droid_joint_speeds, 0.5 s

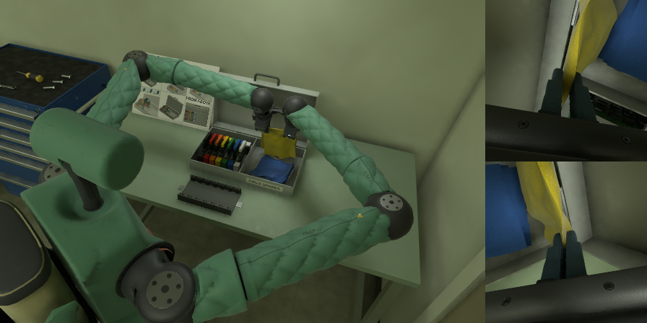R joints 100 29 -95 99 -99 69 136, 859 22 998, 37 22 -90, 82 38 43, 3. L joints 105 37 -100 108 74 -85 6, 816 116 999, 41 14 -90, -82 -38 -43, 10. Torso joints 567. Base. Camera -61 -563 1835, 54 50 -68, 70 -71 3

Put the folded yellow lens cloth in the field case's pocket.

[-0.03, 0.02, -0.03, 0.04, -0.13, -0.11, 0.07, 1.00, 0.00, -0.01, -0.07, 0.03, -0.13, 0.03, 0.06, 0.95, -0.001, 0.000, 0.000, 0.000]
